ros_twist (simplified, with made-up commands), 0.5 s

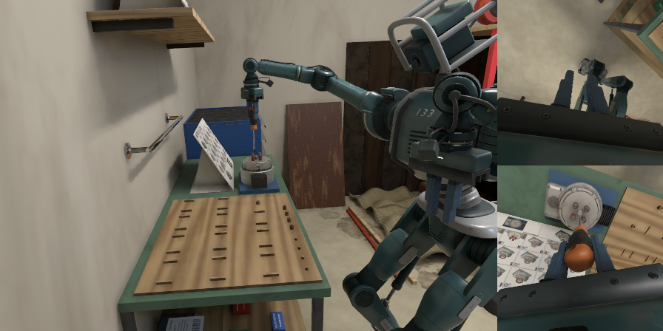R 478 -547 315, -1 0 -100, -38 92 0, 33. L 298 361 266, -1 0 -100, 30 -95 -1, 21. Base. Camera 703 823 536, -13 -94 -30, -99 16 -5

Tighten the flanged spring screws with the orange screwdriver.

right_twist: {linear: {x: 0.011, y: 0.011, z: 0.001}, angular: {x: -0.01, y: -0.02, z: 1.85}}
right_gripper: {position: 0.027}
left_twist: {linear: {x: 0.000, y: 0.000, z: 0.000}, angular: {x: 0.00, y: 0.00, z: 0.00}}
left_gripper: {position: 0.021}
cmd_vel: {linear: {x: 0.000, y: 0.000}, angular: {z: 0.000}}
